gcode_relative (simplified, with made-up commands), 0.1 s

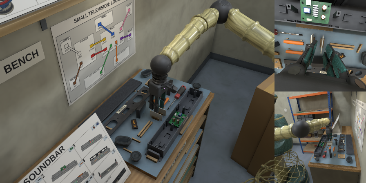R 709 -163 104, 4 -3 -100, 52 85 -1, 29. Base. Camera 631 727 897, 15 -77 -62, -98 -18 -1

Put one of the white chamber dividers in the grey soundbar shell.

G91 G1 X3.5 Y0.2 Z-1.4 A0.5 B0.4 C1.9 S29.1
